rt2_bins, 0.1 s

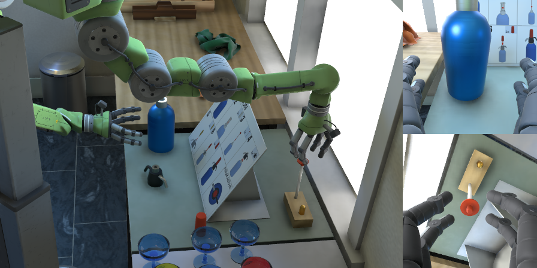R 536 -563 960, 0 0 -100, -94 34 0, 44, tips 18 -30 147, 18 30 147, -18 30 146, -18 -31 146. L 454 26 834, 67 -73 -8, -74 -68 0, 126, tips 18 74 147, 18 -74 147, -18 -74 147, -18 74 147. Base. Camera -780 -1073 1997, 67 46 -58, 59 -80 5

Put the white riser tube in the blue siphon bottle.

0 128 128 119 129 127 128 167 128 128 128 128 128 128 128 128 128 128 128 128 128 128 128 128 128 128 0 128 128 128 128 128 128 128 128 128 128 128 128 128 128 128
